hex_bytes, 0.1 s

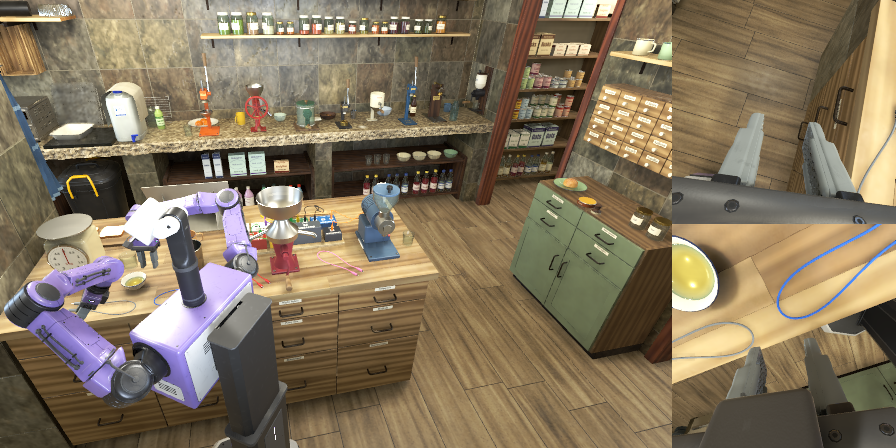R -734 956 1208, 0 99 -14, 100 0 -2, 38. L -856 960 933, -58 79 -22, -34 1 94, 38. Base. Camera 1128, 1 53 85, 100 -1 0

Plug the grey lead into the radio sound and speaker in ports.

80080080080080080099C8008008008008008009939377FD7BF
